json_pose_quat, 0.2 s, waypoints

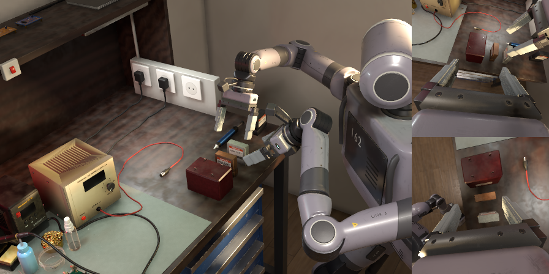R 421 -296 140, 33 34 -88, 72 -70 0, 94. L 387 -125 180, 55 -54 -64, -70 -71 0, 94. Camera 676 1004 1001, -11 -83 -55, -98 18 -8
{"right": {"position": [0.421, -0.296, 0.140], "rotation": [0.095, -0.895, -0.376, -0.221], "gripper": 0.094}, "left": {"position": [0.387, -0.125, 0.180], "rotation": [0.161, 0.839, -0.342, 0.393], "gripper": 0.094}}

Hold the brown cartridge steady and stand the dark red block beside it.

{"right": {"position": [0.389, -0.281, 0.150], "rotation": [0.095, -0.895, -0.377, -0.221]}}
